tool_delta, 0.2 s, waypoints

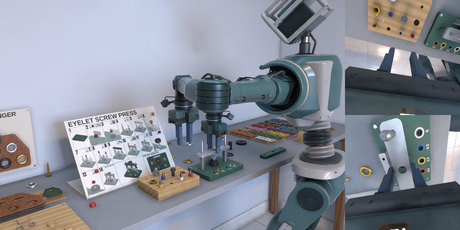R 166 445 1283, 1 100 1, 62 1 -78, 36. L 34 347 1100, 0 100 1, 76 -1 65, 36. Base. Camera 540, -1 22 98, 100 3 0

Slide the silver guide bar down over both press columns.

R500500500500500500514 L500500500500500500504 B500500500
